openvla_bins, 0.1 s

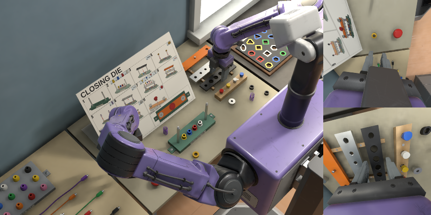R 229 -137 1891, 2 58 81, 69 58 -43, 50. L -106 156 1569, 3 58 81, 39 74 -54, 25. Base. Camera 1496, -2 -58 -81

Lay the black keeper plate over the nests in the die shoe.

128 128 128 128 128 128 135 128 128 128 128 128 128 67 128 128 128
